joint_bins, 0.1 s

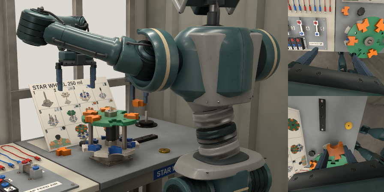R joints 90 14 -90 89 -90 91 134, 457 -6 222, 0 -1 -100, -86 -50 0, 47. L joints 133 66 -122 118 -72 90 -133, 378 300 311, 0 0 -100, 1 -100 0, 110. Torso joints 489. Base. Camera -879 831 527, 83 -53 -18, -54 -84 1

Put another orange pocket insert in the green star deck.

127 119 127 122 126 126 143 83 128 128 128 128 128 128 128 255 128 128 128 128
